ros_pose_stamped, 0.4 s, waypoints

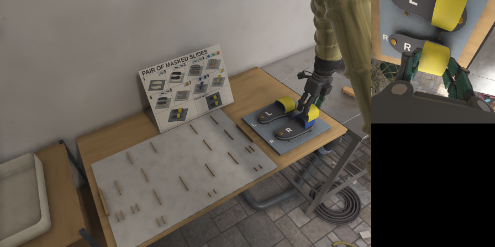R 282 -763 135, 1 0 -100, -60 -80 0, 58. Base. Camera 392 133 853, 33 -62 -71, -91 -41 -7
pose: {position: {x: 0.2816, y: -0.7626, z: 0.1355}, orientation: {x: -0.948, y: 0.317, z: -0.005, w: 0.000}}
gripper: {position: 0.0585}
base: {forward: 0.0000, left: 0.0000, turn_left: 0.000}

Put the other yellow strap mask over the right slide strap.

pose: {position: {x: 0.2816, y: -0.7626, z: 0.1095}, orientation: {x: -0.950, y: 0.312, z: -0.005, w: 0.000}}
gripper: {position: 0.0547}
base: {forward: -0.0003, left: 0.0002, turn_left: 0.000}
